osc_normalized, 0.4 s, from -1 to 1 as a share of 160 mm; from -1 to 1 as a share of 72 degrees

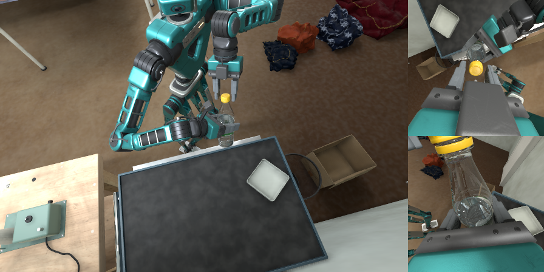R 389 -227 132, 46 74 -49, 88 -32 35, 63. L 352 -202 244, 24 -35 -91, -95 -26 -15, 46. Camera 517 -549 781, -26 32 -91, 85 52 -6

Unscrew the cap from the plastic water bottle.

[0.000, 0.000, 0.000, 0.000, 0.000, 0.000, -0.24, -0.003, 0.003, -0.002, 0.000, 0.000, 0.000, 0.31]
